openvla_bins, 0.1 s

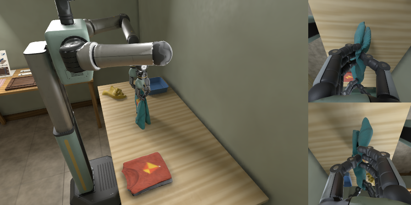R -71 -38 1162, 0 78 63, -94 21 -26, 0, tips 0 -5 142, 23 5 144, 0 12 147, -23 4 144. L -123 -116 1276, 5 85 52, 94 -22 27, 3, tips 0 7 142, 23 -6 144, 0 -14 147, -23 -7 145. Base. Camera 897, 0 -82 -57

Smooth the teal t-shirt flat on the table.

128 124 126 128 128 128 0 128 128 128 128 128 128 128 128 128 128 128 128 128 123 125 128 127 129 0 128 128 128 128 128 128 128 128 128 128 128 128 128 128 128
